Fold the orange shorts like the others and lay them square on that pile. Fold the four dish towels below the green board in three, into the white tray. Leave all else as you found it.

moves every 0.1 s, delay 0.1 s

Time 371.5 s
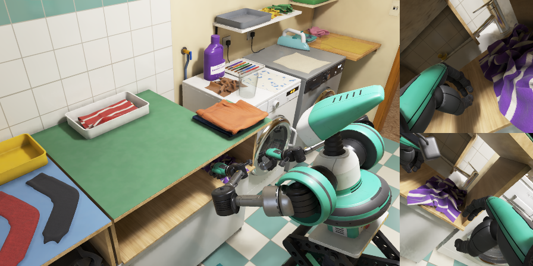C533 R586775593472594520433466566048t515515624i524579625m506578625r490541566l478539560e695710590 L520788585477595523567533434002t515461623i523443625m506445624r490460565l478461559e527724480

L486508526498500498500t500503501i500499500m500497501r500500501l501500501e516499525
L490507530497500497500e521499529
L495507532497500497500r500500502e527499534
R500500500 L502508528497500497500r500500501
L507508522498500498500
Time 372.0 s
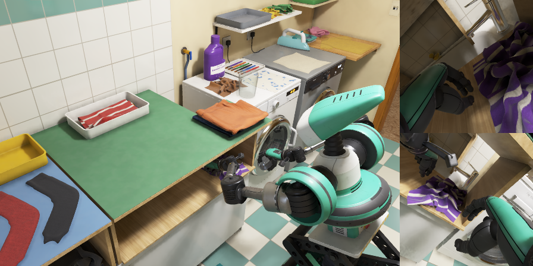C533 R586775593472594520433466566048t515515624i524579625m506578625r490541566l478539560e695710590 L514793601482597518569526432007t515464624i523442625m506442625r490460566l479461560e540723497

L509508515498500498500
L509507510
L505504505
L502502502500500500500
hold
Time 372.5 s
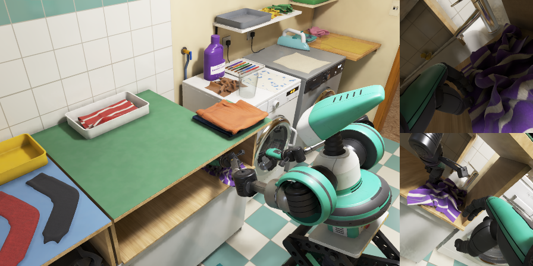C533 R586775593472594520433466566048t515515624i524579625m506578625r490541566l478539560e695710590 L518797607484597515570522432008t515464624i523442625m506442625r490460566l479461560e549724503

hold
L500499499
hold
L500501501
L501503502500501500500
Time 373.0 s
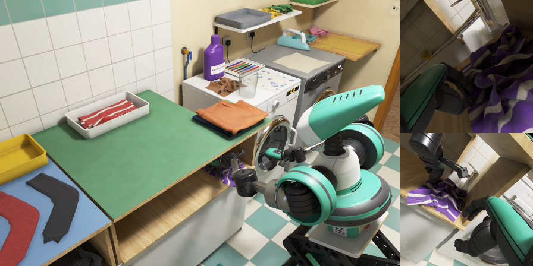C533 R586775593472594520433466566048t515515624i524579625m506578625r490541566l478539560e695710590 L518797607484598515570522432008t515464624i523442625m506442625r490460566l479461560e549724503

L501503502
hold
L500500500
hold
hold
L500500500
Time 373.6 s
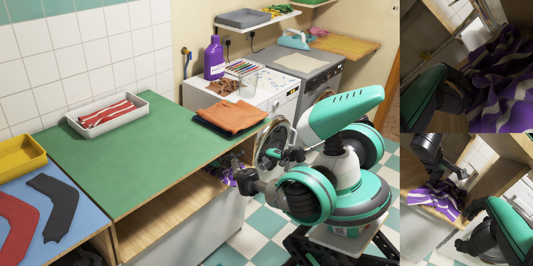C533 R586775593472594520433466566048t515515624i524579625m506578625r490541566l478539560e695710590 L518798608484598515569522431008t515464624i523442625m506442625r490460566l479461560e551724504

L500501500
L500502500
L500502500
hold
hold
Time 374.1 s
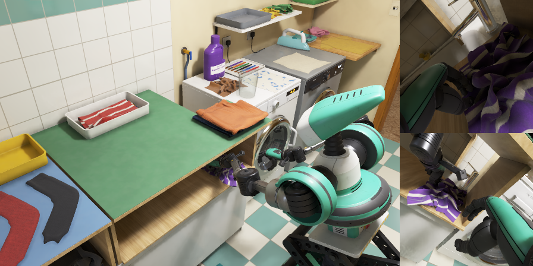C533 R586775593472594520433466566048t515515624i524579625m506578625r490541566l478539560e695710590 L518798608484598516569522431008t515464624i523442625m506441625r490460566l479461560e551725505

L500502499
L496502498t500501500
L492502496
L487502494t499502500
L485501493
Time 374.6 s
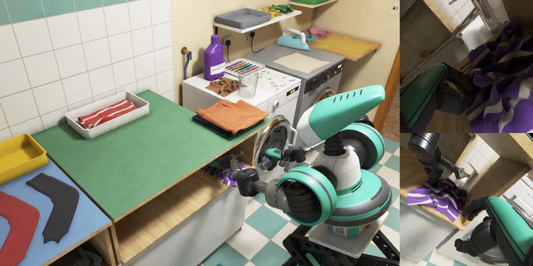C533 R586775593472594520433466566048t515515624i524579625m506578625r490541566l478539560e695710590 L515799606484598516569522431006t516463624i523442625m506441625r490460566l479461560e550725504

L484501492t498504501
L484502492500500499500
L484502491t499499500i500501500m500502499
L483502490t500492498i499504499m500505498r500500497l500500498
L484502491t501487496i499507498m500507497
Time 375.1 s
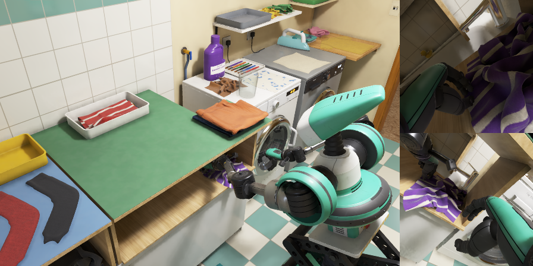C533 R586775593472594520433466566048t515515624i524579625m506578625r490541566l478539560e695710590 L507799602485598515569521431003t516461623i523443625m506443624r490460566l479461559e545725500

L486501491t501490497r500500497l501500497
L487500491t500497499i500502499m500502500r500500497l501499497
L486500490t500501500i500501500m500500501r500500497
L487501491t499502501i500500501m500499501r500500497l500500498
L487502491t499503501r500499498l500500498
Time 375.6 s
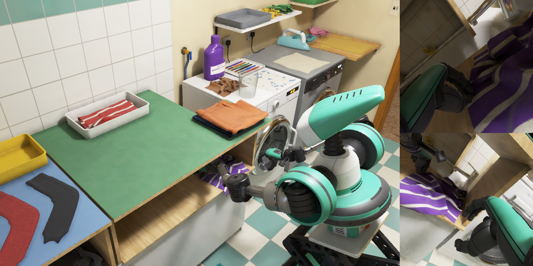C533 R586775593472594520433466566048t515515624i524579625m506578625r490541566l478539560e695710590 L500799597485598516569521431000t516456622i523445625m506447624r490460561l479460555e540725496

L486503490t499504501l500499499
L486503489t499504502m500499501r500499500l500499500
L486503489i501500500r500500502l500500501
L486503489t499505502l500501502
L486503488r500500502l500501502
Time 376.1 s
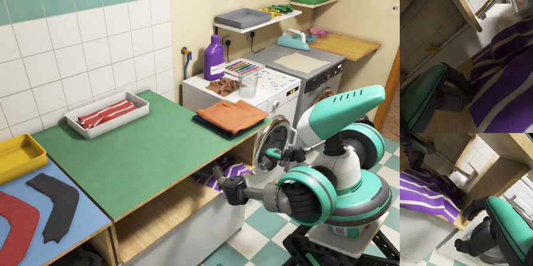C533 R586775593472594520433466566048t515515624i524579625m506578625r490541566l478539560e695710590 L493799592485598516569522431000t517456623i524445625m506445625r490459561l479460555e536725492

L486503488r500500502l500501502
L486503488
L486503488r500500502l501500501
L486503488
L487503488
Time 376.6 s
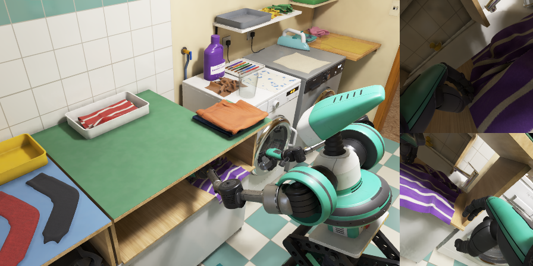C533 R586775593472594520433466566048t515515624i524579625m506578625r490541566l478539560e695710590 L486799587485598516569521431000t517457623i524445625m506445625r490459564l479461557e532725487

L488503488l500500501
L490503490
L491503491
L494503493
L497503496
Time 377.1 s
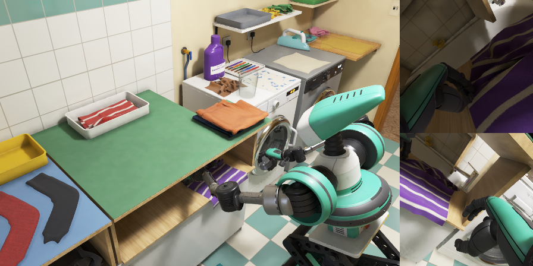C533 R586775593472594520433466566048t515515624i524579625m506578625r490541566l478539560e695710590 L481799582485598516569521431000t517457623i524445625m506445625r490459564l479461558e530725483

hold
L499503498
hold
hold
hold
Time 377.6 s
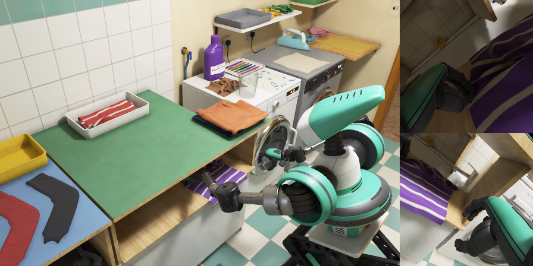C533 R586775593472594520433466566048t515515624i524579625m506578625r490541566l478539560e695710590 L481799582485598516569521431000t517457623i524445625m506445625r490459564l479461558e529725483

hold
hold
hold
R493503501 L500502499t498505501i500499500m500499500r500500501
R485506502500500499500 L500500499t498512502i500493501m500492501
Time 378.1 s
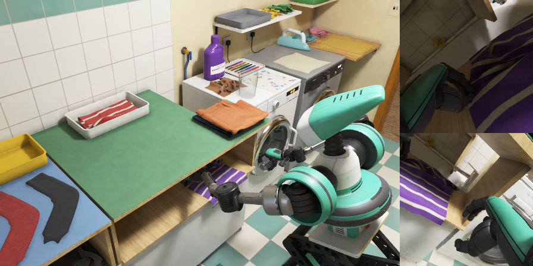C533 R585775593472594520433466566048t515515624i524579625m506578625r490541566l478539560e693711591 L481799582485598516569521431000t517458623i524445625m506445625r490459564l479461558e529725483

R479509503500499497500 L500498499499500501500t498521502i500483501m500482501r500500501l500500501
R475511504499499497500 L500497499t499525501i500480500m500479500r500500501
R473511505499499497500 L501496499t499523500i499484499
R474511506500499497500 L501496500500499500500t500519499m500492499
R475511507500499497500 L501497500t500513500m500497500
